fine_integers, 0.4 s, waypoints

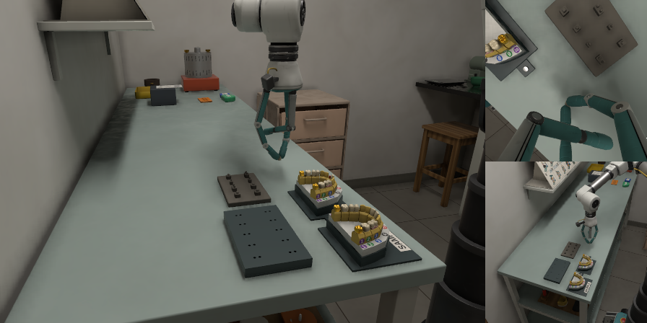R 409 -184 51, 0 0 -100, 42 -91 0, 33, tips 0 54 154, 7 3 200, -7 3 200. Base. Camera 606 518 311, -15 -92 -36, -99 16 -1
40919,-18413,5099,30661,6692,-25,3305,0,5361,15432,663,349,20002,-695,323,19988,0,0,0

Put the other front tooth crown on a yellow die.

39651,-15322,7499,30984,-4684,-29,3007,0,5335,15459,381,240,19941,-403,367,19922,-7,53,1
